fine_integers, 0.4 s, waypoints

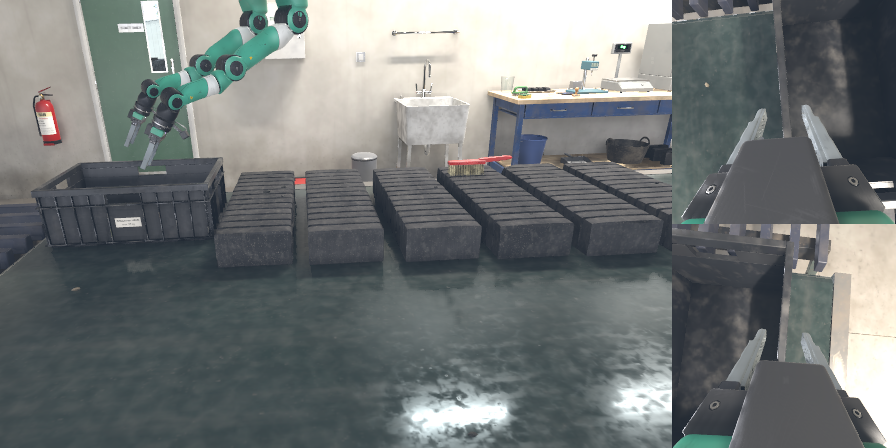R 588 -189 300, 45 -20 -87, -41 -91 0, 52. L 585 231 300, 44 -20 -88, -41 -91 0, 52. Base. Camera 790 1953 702, -45 -81 -37, -87 49 -2
58772,-18870,29953,28730,-6221,7590,5195,58542,23121,30004,28787,-6229,7431,5195,0,0,0

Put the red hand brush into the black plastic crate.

58839,-18851,30039,28732,-6222,7607,5194,58583,23153,30099,28788,-6231,7438,5195,-444,304,186
